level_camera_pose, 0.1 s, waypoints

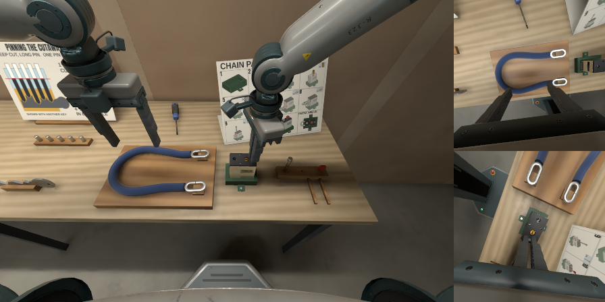R 81 403 315, 0 100 0, -25 0 97, 7. L -233 319 299, 0 100 0, 100 0 0, 96. Base. Head 0 50. Camera 518, 0 77 64, 100 0 0
R520601329500600500475500597007 L442580325500600500600500500096 B500500500 E500500

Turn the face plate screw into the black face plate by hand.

R520600329500600500473500596017 L442580325500600501600500499096 E501500
